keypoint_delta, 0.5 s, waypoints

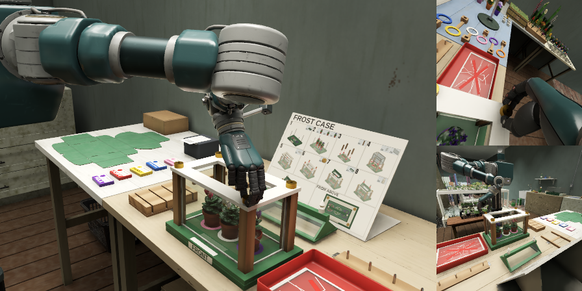R 69 354 754, 1 100 0, 39 0 -92, 18, tips 14 31 124, 24 64 125, 6 64 125, -10 43 56, -22 42 51. Base. Camera 565, 0 30 95, 100 -1 0

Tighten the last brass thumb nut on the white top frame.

R501500500528501482468501519t503510497i499496499m500494498r500500500l501499500 B500500500
